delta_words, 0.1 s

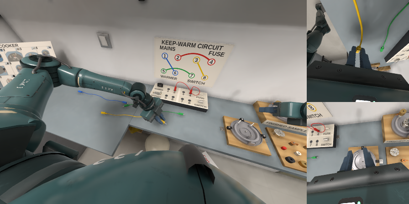R 464 325 257, 9 76 64, 99 1 -14, 30. L 43 451 291, 50 86 -8, 55 -25 80, 13. Base. Head 18 47. Camera 1408, 0 73 68, 100 0 0

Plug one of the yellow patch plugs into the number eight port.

R down 1 L right 23 up 18 away 13 tipaway 11 cw 9 tipleft 4 close 12 B500500500 E499499
